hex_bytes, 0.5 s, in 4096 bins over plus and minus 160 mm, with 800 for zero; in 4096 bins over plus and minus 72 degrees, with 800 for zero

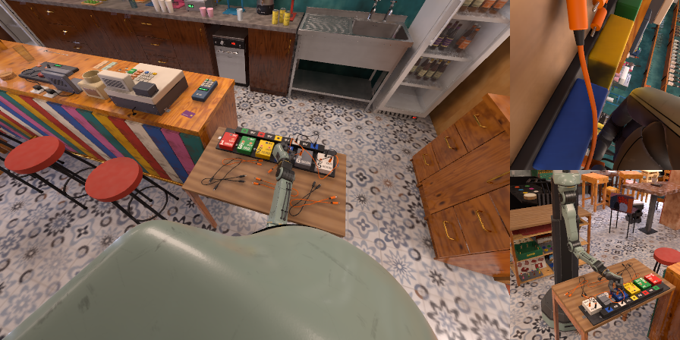R 197 754 641, 66 34 67, -71 -2 70, 0, tips 17 40 128, 25 63 132, 8 54 76, -13 51 68. Base. Head 38 57. Camera 817, 0 83 55, 100 0 0

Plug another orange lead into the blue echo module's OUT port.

7B28027DB800800800F7B7E377A8297E5898844800800800800800800800800800800800
